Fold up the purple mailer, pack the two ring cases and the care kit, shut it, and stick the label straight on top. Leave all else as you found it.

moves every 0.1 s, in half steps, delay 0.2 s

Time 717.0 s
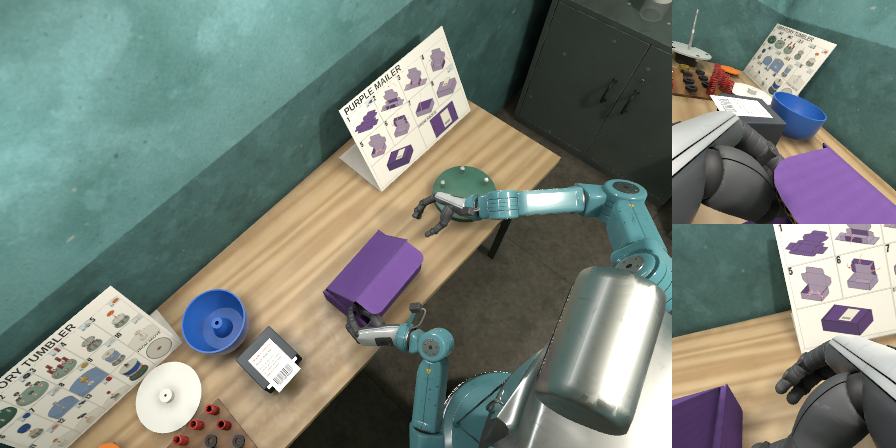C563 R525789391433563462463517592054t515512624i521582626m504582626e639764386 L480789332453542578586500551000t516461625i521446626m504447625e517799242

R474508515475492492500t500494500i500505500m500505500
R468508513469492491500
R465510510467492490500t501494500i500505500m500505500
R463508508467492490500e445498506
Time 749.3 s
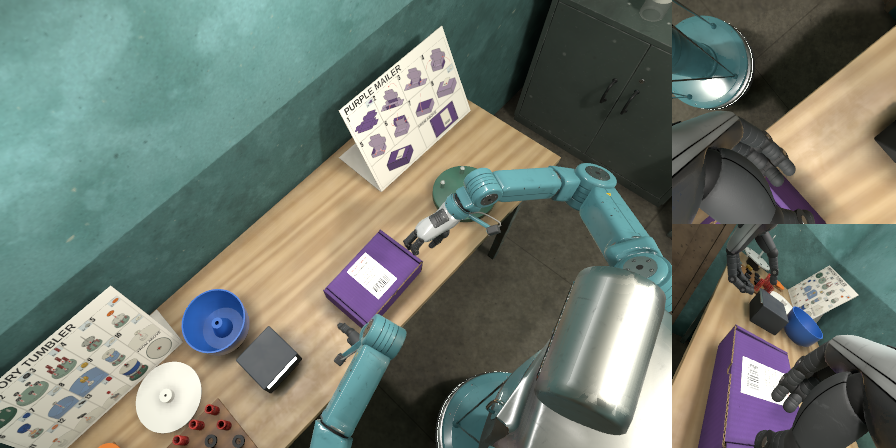C563 R528775370480598494408479468030t515524624i521570625m504570626e629755392 L476777314438556554457417537036t515478624i521428625m504428626e467742239

R522492513
R507498506
hold
hold
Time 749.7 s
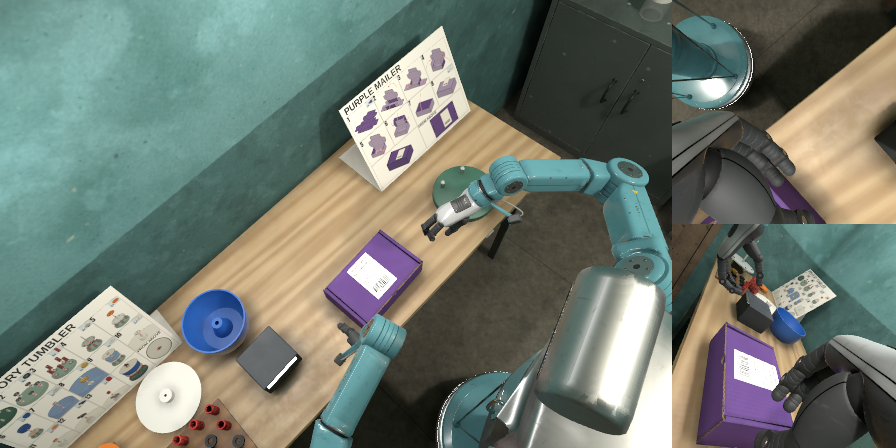C563 R535772375475597493408474472031t515524624i521570625m504570626e637752392 L476777314438556554457417537036t515478624i521428625m504428626e467742239

hold
hold
hold
hold
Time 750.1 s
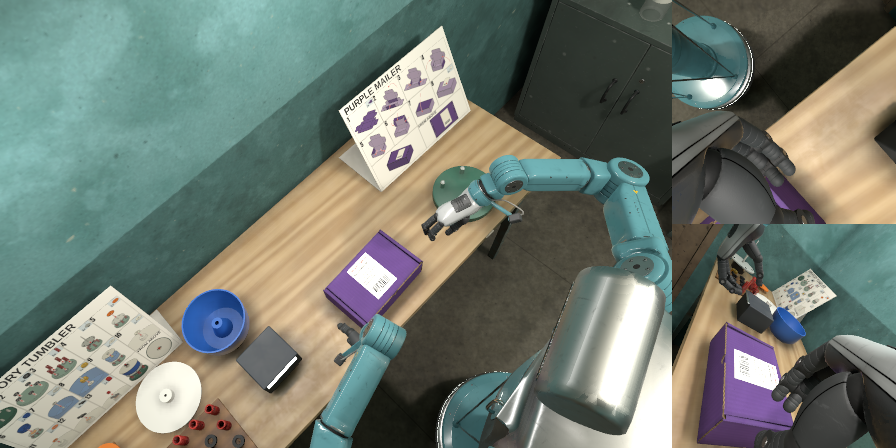C563 R535773375475597493408474471031t515524624i521570625m504570626e637752392 L476777314438556554457417537036t515478624i521428625m504428626e467742239

hold
hold
hold
hold
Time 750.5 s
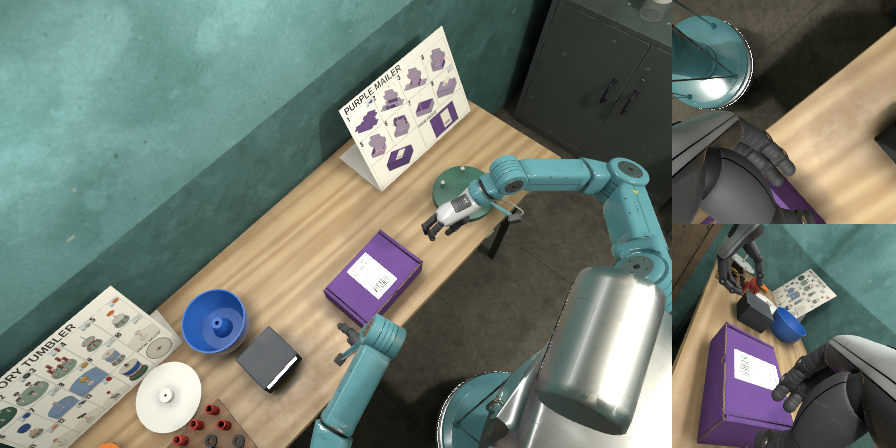C563 R535773375475597493408474471031t515524624i521570625m504570626e637753392 L476777314438556554457417537036t515478624i521428625m504428626e467742239

done
